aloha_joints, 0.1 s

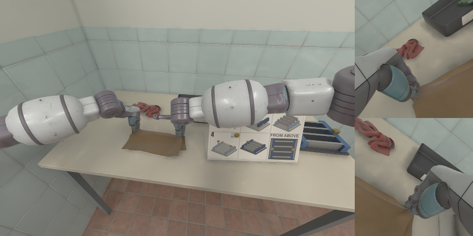R joints 118 24 -110 107 48 -73 98, 718 45 64, -1 0 -100, 100 -6 -1, 0, tips 20 48 154, 35 56 153, 6 62 154. L joints 91 62 -77 112 48 -62 54, 732 283 65, -1 0 -100, -100 5 1, 0, tips 20 -47 154, 27 -64 155, 6 -62 155. Torso joints 460. Base. Head 6 40. Camera 211 8 588, 76 7 -64, 10 -100 0
[1.582, 1.083, -1.338, 1.946, 0.836, -1.083, 0.939, 0.00, 0.020, -0.047, 0.154, 0.027, -0.064, 0.155, 0.006, -0.062, 0.155, 2.053, 0.427, -1.917, 1.870, 0.844, -1.274, 1.717, 0.00, 0.020, 0.048, 0.154, 0.035, 0.056, 0.153, 0.006, 0.062, 0.154, 0.460, 0.000, 0.000, 0.000, 0.098, 0.699]

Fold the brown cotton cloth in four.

[1.571, 1.053, -1.341, 1.893, 0.821, -1.058, 0.927, 0.00, 0.025, -0.078, 0.142, 0.029, -0.043, 0.147, 0.007, -0.053, 0.150, 2.044, 0.415, -1.934, 1.819, 0.833, -1.235, 1.706, 0.00, 0.024, 0.080, 0.142, 0.028, 0.045, 0.147, 0.007, 0.055, 0.150, 0.460, 0.000, 0.000, 0.000, 0.098, 0.700]
